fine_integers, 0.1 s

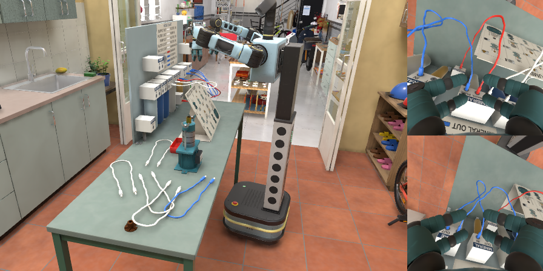R 471 -226 376, 3 2 -100, -53 85 0, 22, tips 19 -19 109, 19 19 109, -19 19 109, -19 -19 109. L 491 30 366, 0 0 -100, -51 86 0, 22, tips 18 19 109, 19 -19 109, -19 -20 109, -19 19 110. Base. Camera -305 1881 722, 34 -85 -40, -92 -38 3
47145,-22550,37578,-8606,29863,97,2206,1868,-1926,10908,1857,1900,10900,-1857,1897,10921,-1857,-1901,10931,49144,2973,36579,-8380,30252,-46,2219,1846,1905,10937,1857,-1933,10943,-1857,-1951,10930,-1857,1936,10953,0,0,0

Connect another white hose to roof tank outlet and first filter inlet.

43544,-19476,38315,-14397,27863,99,2271,1868,-1940,10916,1857,1891,10908,-1857,1970,10927,-1857,-1933,10935,46601,4336,37842,-14322,28127,-145,2196,1845,1890,10929,1857,-1950,10964,-1857,-1993,10949,-1857,1930,10962,7,0,0
